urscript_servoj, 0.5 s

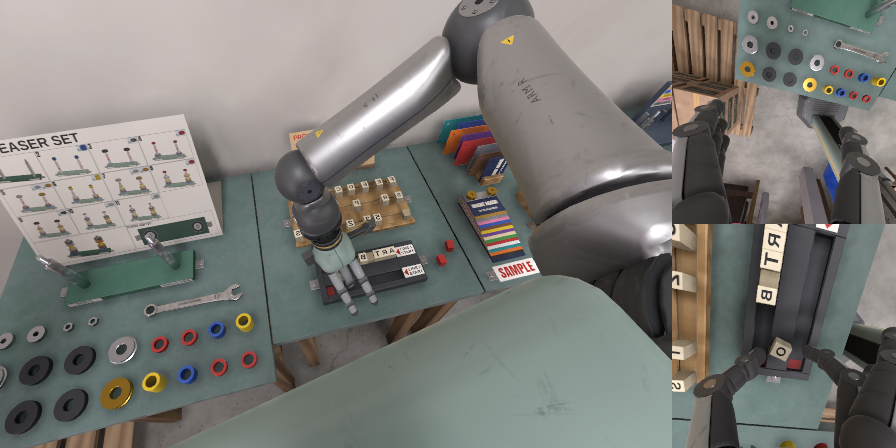R joints 96 22 -123 117 -70 -5 -4, 389 -154 878, -6 -18 -98, -99 -10 7, 41, tips 0 -30 145, 23 102 129, 0 29 146, -23 98 133. L joints 11 129 -4 127 -72 36 -143, 347 444 1177, 0 0 -100, 0 -100 0, 126, tips 0 76 145, 23 -74 147, 0 -74 147, -23 -74 147. Torso joints 793. Base. Head -23 56. Camera 119 -26 1507, 51 -22 -83, -39 -92 0
servoj([1.6812, 0.3857, -2.1456, 2.0398, -1.2238, -0.0801, -0.0677]) # right
rq_move(172) # right
set_thumb([0.000, -0.030, 0.145]) # right
set_index([0.023, 0.102, 0.129]) # right
set_middle([0.000, 0.029, 0.146]) # right
set_ring([-0.023, 0.098, 0.133]) # right
servoj([0.1973, 2.2561, -0.0704, 2.2085, -1.2499, 0.6237, -2.4967]) # left
rq_move(0) # left
set_thumb([0.000, 0.076, 0.145]) # left
set_index([0.023, -0.074, 0.147]) # left
set_middle([0.000, -0.074, 0.147]) # left
set_ring([-0.023, -0.074, 0.147]) # left
set_torso([0.793])
set_base([0.000, 0.000, 0.0000])
set_head([-0.4024, 0.9777])

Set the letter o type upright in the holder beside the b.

servoj([1.6606, 0.5165, -2.1166, 2.0522, -1.1517, -0.0730, 0.1326]) # right
rq_move(171) # right
set_middle([0.000, 0.028, 0.146]) # right
set_ring([-0.023, 0.102, 0.129]) # right
servoj([0.1963, 2.2541, -0.0726, 2.2092, -1.2488, 0.6206, -2.4966]) # left
set_torso([0.794])
set_head([-0.3997, 0.9769])
